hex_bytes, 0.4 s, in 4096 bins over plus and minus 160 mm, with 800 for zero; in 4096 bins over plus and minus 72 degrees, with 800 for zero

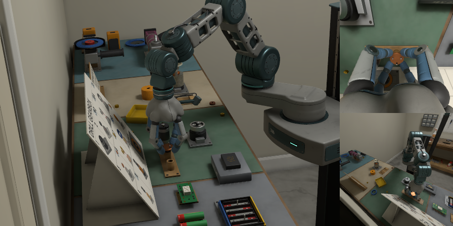R -55 785 1496, 0 100 0, -59 0 -81, 32, tips 0 -25 157, 27 0 157, 0 26 157, -24 0 157. Base. Camera 838, -2 41 91, 100 6 0

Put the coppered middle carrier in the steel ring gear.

9507354DE800800800E36800800800800800800800800800800800800800800800
